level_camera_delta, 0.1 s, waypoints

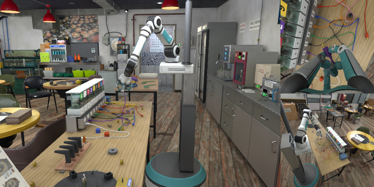R -157 330 1712, -37 84 39, 58 54 -61, 39, tips 0 28 100, 15 -1 146, 16 22 108, -16 22 108, -12 -1 145. Base. Camera 1418, 0 21 98, 100 1 0

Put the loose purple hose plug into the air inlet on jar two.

R474487482500482501499t500500499i484501491m499500501r500500500l516501490 B500500500
